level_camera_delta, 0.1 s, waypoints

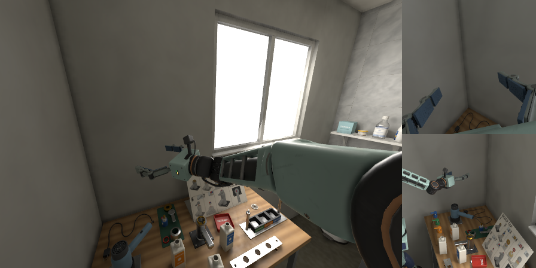R -182 217 473, -88 7 47, 45 -19 87, 138. Base. Camera 728, 0 26 97, 100 0 0

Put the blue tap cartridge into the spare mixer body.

R483543539484512491500 B499500500
